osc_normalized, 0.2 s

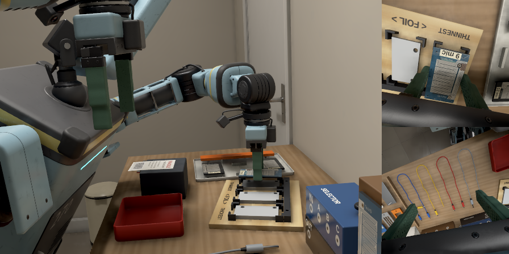R 319 -291 302, 0 0 -100, 0 100 0, 110. L 529 180 55, 0 0 -100, 13 99 0, 58. Base. Camera 470 -818 385, -10 97 -20, 99 9 -7

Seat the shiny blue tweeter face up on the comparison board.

[0.000, 0.000, 0.000, 0.000, 0.000, 0.000, -1.00, -0.003, 0.004, -0.052, 0.000, 0.000, 0.000, 0.01, 0.000, 0.000, 0.000]
